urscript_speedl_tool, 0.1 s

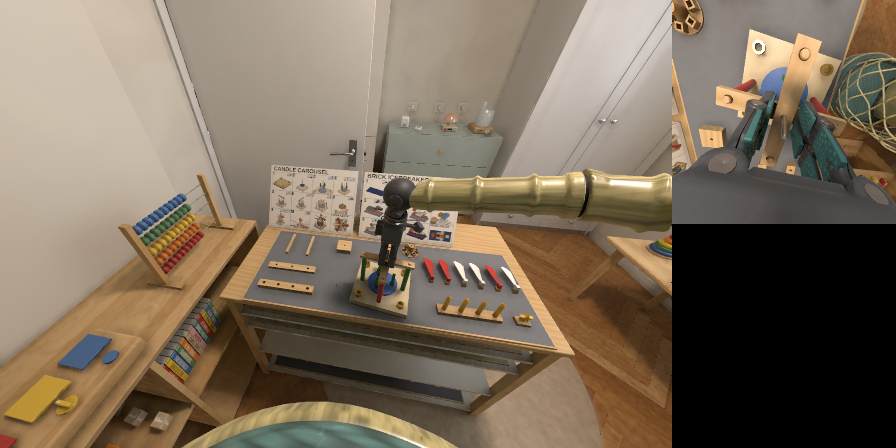R 166 526 506, 0 100 0, -32 0 -95, 32. Base. Camera 700, 0 61 79, 100 0 0

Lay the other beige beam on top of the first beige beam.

speedl(in_tool([0.020, 0.004, -0.128, -0.01, 0.00, -0.26]), a=5)
rq_move(181)
set_base([0.000, 0.000, 0.00])
